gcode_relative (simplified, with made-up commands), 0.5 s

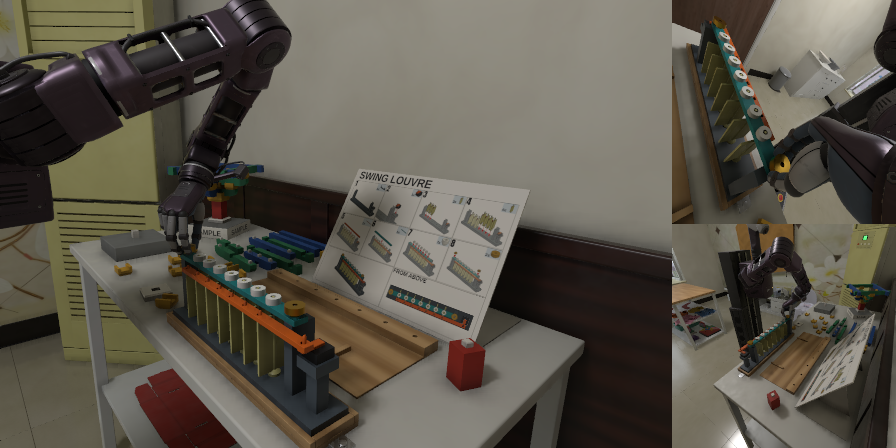R 294 -142 927, 0 0 -100, -95 -31 0, 18, tips 13 24 104, 21 54 105, 5 56 106, -8 33 53, -17 33 48. Base. Camera -162 -745 1143, 82 52 -23, 54 -84 2

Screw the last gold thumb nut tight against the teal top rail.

G91 G1 X-0.2 Y0.1 Z-0.3 A-0.2 B-0.1 C-61.9 S3.4
M100 (middle) 0.1 -1.1 -1.0
M100 (ring) 0.1 -0.1 -3.2
M100 (little) -0.5 0.1 -3.8
